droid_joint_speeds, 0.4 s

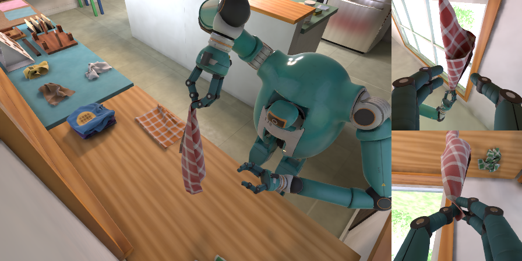R joints 132 48 -79 71 -81 93 136, 542 -90 1347, 53 1 -85, -10 99 -5, 0, tips 0 -2 142, 12 7 145, -12 5 145. L joints 20 43 -55 116 -106 -32 47, 415 39 980, 70 -62 36, 66 75 0, 45, tips 0 32 146, 12 -30 147, -12 -31 147. Torso joints 488. Base. Camera 868 252 1761, -46 -49 -74, -72 69 0

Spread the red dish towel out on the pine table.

[0.00, -0.01, 0.00, -0.03, -0.01, -0.01, 0.17, 1.00, 0.000, 0.000, 0.000, 0.000, 0.000, 0.000, 0.000, 0.000, 0.000, 0.02, -0.07, -0.04, -0.08, -0.08, -0.08, 0.03, 0.64, 0.000, 0.000, 0.000, 0.000, 0.000, 0.000, 0.000, 0.000, 0.000, 0.000, 0.000, 0.000, 0.000]
